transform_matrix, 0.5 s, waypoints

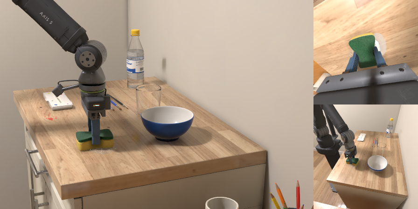R 232 375 27, 0 0 -100, -99 10 0, 44. Camera 1515 30 559, -88 36 -32, 38 93 1
matrix: -0.102 -0.995 0.002 0.232 -0.995 0.102 0.003 0.375 -0.003 -0.001 -1.000 0.027; gripper: 0.044

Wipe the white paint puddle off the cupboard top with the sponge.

matrix: -0.103 -0.995 0.001 0.232 -0.995 0.103 0.004 0.375 -0.005 -0.001 -1.000 0.021; gripper: 0.043
